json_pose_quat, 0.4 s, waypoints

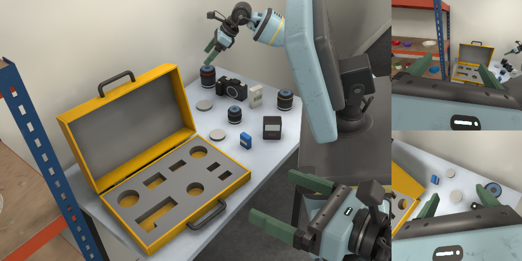R 510 -574 220, 62 15 -77, 21 -98 -2, 88. L 178 299 488, 91 -40 -9, -41 -90 -17, 110. Base. Camera 167 695 961, 24 -72 -65, -97 -25 -8
{"right": {"position": [0.510, -0.574, 0.220], "rotation": [0.046, -0.936, -0.097, -0.336], "gripper": 0.088}, "left": {"position": [0.178, 0.299, 0.488], "rotation": [0.081, 0.708, -0.212, 0.669], "gripper": 0.110}, "base": [0.000, 0.000, 0.000]}

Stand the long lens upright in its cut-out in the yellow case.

{"right": {"position": [0.542, -0.689, 0.137], "rotation": [-0.016, -0.964, 0.058, -0.257]}, "left": {"position": [0.177, 0.299, 0.488]}}
